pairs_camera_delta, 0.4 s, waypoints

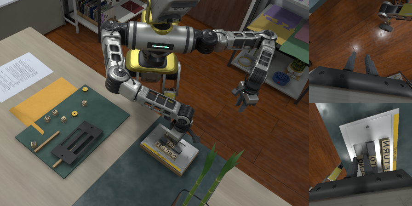R 102 163 1202, -6 57 82, -61 63 -48, 17. L 404 18 1295, -13 63 77, -17 -78 61, 28. Base. Camera 1075, 13 -63 -77

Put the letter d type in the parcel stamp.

R: position x=+0 y=+0 z=+4 rotation rx=-4.5 ry=-2.9 rz=+1.7 grip=-4 | L: position x=+0 y=+0 z=+0 | base forward=+0 left=+0 turn_left=+0.0
